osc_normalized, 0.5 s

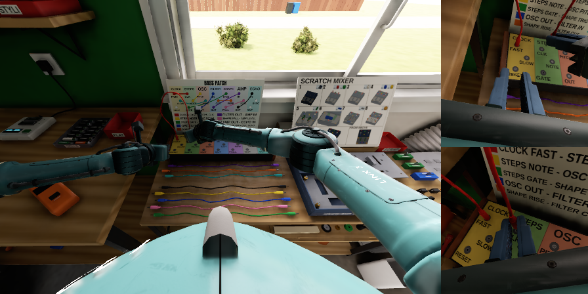R 639 132 103, 65 46 -60, 58 -81 0, 9. L 519 221 137, 80 -6 -60, -8 -100 0, 17. Base. Head 0 46. Camera 110 0 559, 70 0 -72, 0 -100 0

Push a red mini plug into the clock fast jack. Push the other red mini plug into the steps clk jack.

[0.010, 0.025, -0.087, 0.000, 0.000, 0.000, 1.00, 0.000, 0.000, 0.000, 0.000, 0.000, 0.000, 0.68, 0.000, 0.000, 0.000, 0.000, 0.000]
